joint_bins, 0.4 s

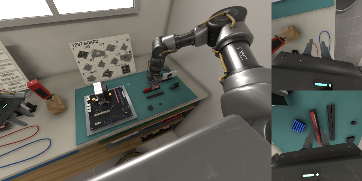R joints 106 36 -126 103 -62 7 63, 522 -300 48, 0 0 -100, -100 -3 0, 26. L joints 131 47 -127 126 -70 19 52, 429 332 188, 0 0 -100, -93 37 0, 27. Torso joints 729. Base. Head -20 51. Camera 122 -26 570, 59 -22 -77, -35 -94 0

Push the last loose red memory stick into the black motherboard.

126 128 128 127 129 126 128 61 128 128 128 128 128 128 128 63 128 128 128 128 128 128
